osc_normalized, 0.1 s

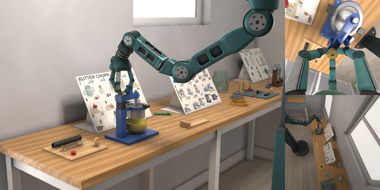R 624 198 235, -1 0 -100, -100 -8 1, 30, tips 0 -24 152, 20 11 152, -20 11 152. Base. Camera -595 1305 567, 68 -70 -21, -71 -70 0

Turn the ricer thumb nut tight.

[0.003, 0.002, 0.000, 0.002, 0.007, -0.283, 0.86, 0.000, 0.009, -0.008, -0.009, -0.011, -0.010, 0.015, -0.005, -0.014, 0.000, 0.000, 0.000]
